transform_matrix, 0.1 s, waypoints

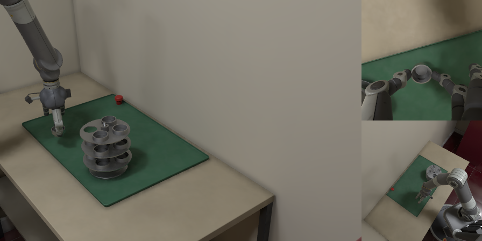R 413 223 86, 0 2 -100, -21 98 2, 47, tips 0 -37 176, 30 115 165, 0 33 178, -30 108 170. Base. Camera 653 -1401 999, 13 86 -49, 99 -15 0
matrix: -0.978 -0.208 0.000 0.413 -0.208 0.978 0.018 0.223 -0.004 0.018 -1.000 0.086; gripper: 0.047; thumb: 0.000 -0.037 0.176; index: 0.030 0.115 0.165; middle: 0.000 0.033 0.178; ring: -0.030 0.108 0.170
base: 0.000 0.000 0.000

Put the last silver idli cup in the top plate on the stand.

matrix: -0.990 -0.143 -0.006 0.437 -0.143 0.989 0.022 0.192 0.003 0.023 -1.000 0.123; gripper: 0.032; thumb: 0.000 -0.022 0.172; index: 0.030 0.107 0.170; middle: 0.000 0.012 0.172; ring: -0.030 0.109 0.169
